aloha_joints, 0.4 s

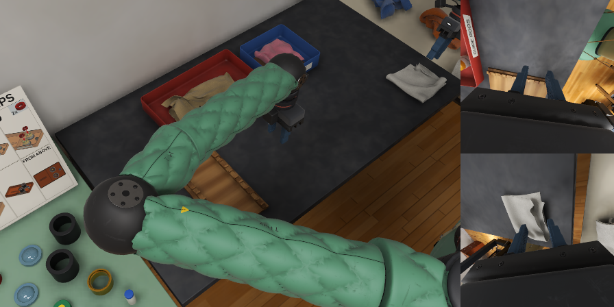R joints 77 89 -88 112 112 -70 15, 590 -522 69, 0 47 -88, 3 -88 -47, 40. L joints 107 45 -108 125 96 -78 -12, 617 123 153, 0 0 -100, -100 0 0, 36. Torso joints 668. Base. Camera 106 683 1091, 46 -37 -81, -62 -78 0
[1.861, 0.778, -1.888, 2.176, 1.671, -1.357, -0.211, 0.32, 1.341, 1.549, -1.531, 1.960, 1.963, -1.218, 0.262, 0.36, 0.668, 0.000, 0.000, 0.000]

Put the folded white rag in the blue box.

[1.861, 0.778, -1.888, 2.176, 1.672, -1.357, -0.211, 0.32, 1.356, 1.500, -1.509, 2.083, 1.720, -1.286, 0.516, 0.38, 0.668, 0.000, 0.000, 0.000]
